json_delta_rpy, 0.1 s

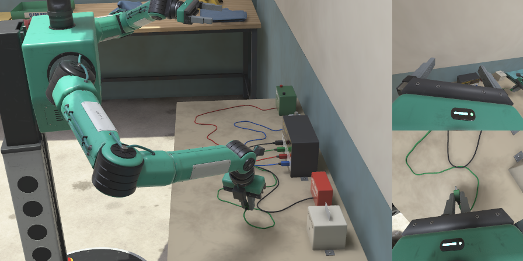R 536 -404 76, 20 28 -94, 80 -60 -1, 13. L 562 193 480, 88 -47 -7, -47 -87 -12, 110. Camera 198 -1704 993, 13 88 -45, 99 -17 -4

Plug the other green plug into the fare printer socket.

{"right": {"position": {"x": 5.8, "y": -12.2, "z": -0.8}, "rotation": {"roll": -0.2, "pitch": 0.0, "yaw": -8.8}, "grip": 0.00}}
